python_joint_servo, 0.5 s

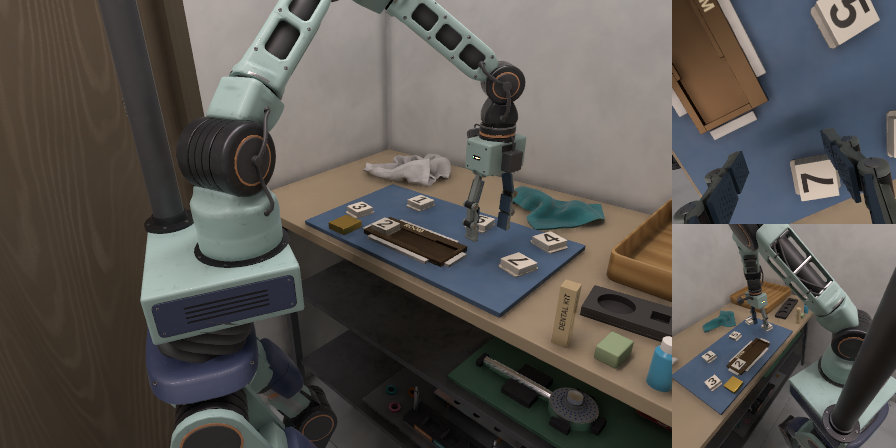R joints -38 43 -44 103 38 51 54, 518 46 92, -1 0 -100, 98 21 -1, 76. Torso joints 373. Base. Camera -4 -683 531, 24 87 -44, 95 -30 -6
arm.servo_j([-0.664, 0.747, -0.771, 1.800, 0.660, 0.885, 0.939])
arm.gripper.move(0.076)
torso.move(0.373)
base.move(0.000, 0.000, 0.000)

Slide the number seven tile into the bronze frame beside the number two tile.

arm.servo_j([-0.502, 0.858, -0.739, 1.677, 0.714, 0.898, 0.880])
